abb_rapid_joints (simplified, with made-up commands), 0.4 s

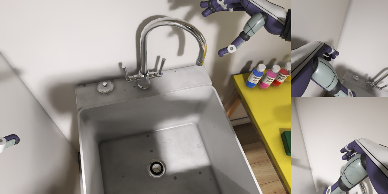R joints -11 47 72 118 -94 75 -148, 350 -515 754, 66 51 -56, 75 -53 40, 91, tips 15 -10 122, 19 103 119, 4 88 123, -13 94 122, -28 96 101. L joints 145 13 -142 97 14 7 -166, 559 -102 782, -7 -77 -63, -100 7 3, 93, tips 15 10 122, 21 -103 119, 4 -105 123, -13 -106 119, -28 -102 98. Torso joints 508. Camera 265 -99 1117, 27 -44 -86, -84 -54 0
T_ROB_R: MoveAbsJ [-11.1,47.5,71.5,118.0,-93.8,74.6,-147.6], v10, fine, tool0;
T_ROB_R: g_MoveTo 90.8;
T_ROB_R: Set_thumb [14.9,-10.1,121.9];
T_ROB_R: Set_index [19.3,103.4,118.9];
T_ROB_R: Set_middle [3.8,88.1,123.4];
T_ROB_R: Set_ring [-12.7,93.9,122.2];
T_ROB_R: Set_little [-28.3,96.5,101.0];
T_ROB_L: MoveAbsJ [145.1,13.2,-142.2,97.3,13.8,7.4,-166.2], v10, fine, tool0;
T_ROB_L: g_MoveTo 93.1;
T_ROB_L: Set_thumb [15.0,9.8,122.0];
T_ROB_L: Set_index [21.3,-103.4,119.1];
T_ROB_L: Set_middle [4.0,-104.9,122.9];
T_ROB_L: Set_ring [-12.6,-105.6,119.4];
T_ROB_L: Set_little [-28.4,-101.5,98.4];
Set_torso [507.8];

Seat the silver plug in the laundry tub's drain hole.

T_ROB_R: MoveAbsJ [-11.1,47.5,71.4,118.0,-93.8,74.6,-147.6], v10, fine, tool0;
T_ROB_R: g_MoveTo 64.9;
T_ROB_R: Set_thumb [14.8,-9.7,122.0];
T_ROB_R: Set_index [15.8,103.4,119.0];
T_ROB_R: Set_middle [6.3,36.3,88.4];
T_ROB_R: Set_ring [-8.5,31.6,79.3];
T_ROB_R: Set_little [-18.0,32.4,72.1];
T_ROB_L: MoveAbsJ [145.0,13.1,-142.2,97.2,13.8,7.4,-166.2], v10, fine, tool0;
